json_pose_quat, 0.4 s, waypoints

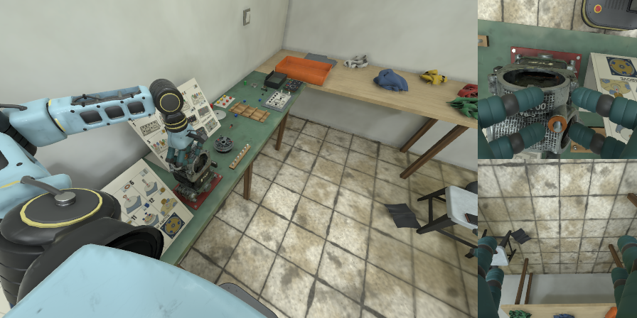R 419 -340 1137, 34 0 -94, 0 100 0, 112, tips 19 -66 131, 19 66 131, -19 66 131, -19 -66 131. L 364 379 1026, 1 -6 -100, -99 -11 0, 21, tips 19 19 109, 19 -19 109, -19 -18 109, -19 18 109. Base. Head 31 49. Camera 119 41 1466, 56 34 -75, 52 -85 0
{"right": {"position": [0.419, -0.340, 1.137], "rotation": [0.172, 0.001, 0.985, 0.001], "gripper": 0.112, "thumb": [0.019, -0.066, 0.131], "index": [0.019, 0.066, 0.131], "middle": [-0.019, 0.066, 0.131], "ring": [-0.019, -0.066, 0.131]}, "left": {"position": [0.364, 0.379, 1.026], "rotation": [0.019, 0.744, -0.667, 0.024], "gripper": 0.021, "thumb": [0.019, 0.019, 0.109], "index": [0.019, -0.019, 0.109], "middle": [-0.019, -0.018, 0.109], "ring": [-0.019, 0.018, 0.109]}, "base": [0.000, 0.000, 0.000], "head": [0.548, 0.850]}

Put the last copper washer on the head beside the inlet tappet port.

{"left": {"position": [0.364, 0.379, 1.064], "thumb": [0.019, 0.018, 0.109], "index": [0.019, -0.018, 0.109]}}
